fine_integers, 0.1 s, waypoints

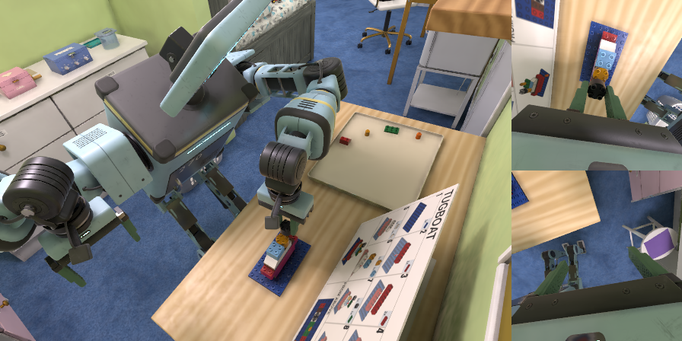R 301 -379 224, 0 0 -100, 0 -100 0, 110. L 497 -63 131, 0 -1 -100, -99 -15 0, 30. Base. Camera 743 -357 718, -52 47 -71, 75 66 -11
30073,-37869,22370,31405,3,2,11000,49673,-6347,13106,23741,-20504,39,3044,0,0,0

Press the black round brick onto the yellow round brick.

30086,-37788,22373,31412,6,8,11000,49416,-7807,12206,24119,-20020,133,0,36,67,3
